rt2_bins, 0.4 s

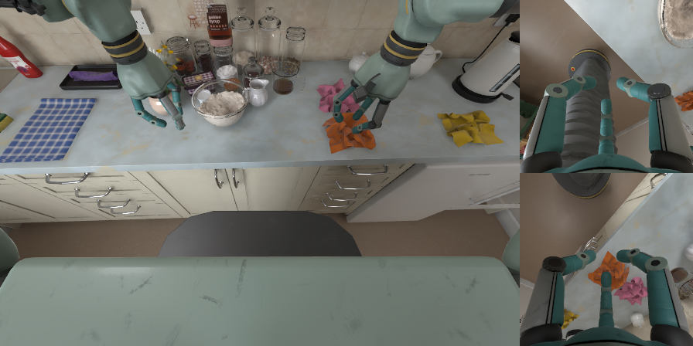R 431 -222 1151, 0 9 -100, 97 25 3, 36, tips 0 -26 147, 23 13 146, -22 13 146. L 435 208 1151, 0 -8 -100, 96 -27 2, 36, tips 0 26 146, 23 -13 147, -22 -13 146. Base. Head 0 60. Camera 93 -1 1486, 50 0 -87, 0 -100 0

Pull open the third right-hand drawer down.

0 128 128 128 128 128 128 190 128 128 128 128 128 128 128 128 128 128 128 128 128 128 128 190 128 128 128 128 128 128 128 128 128 112 35 128 128 128
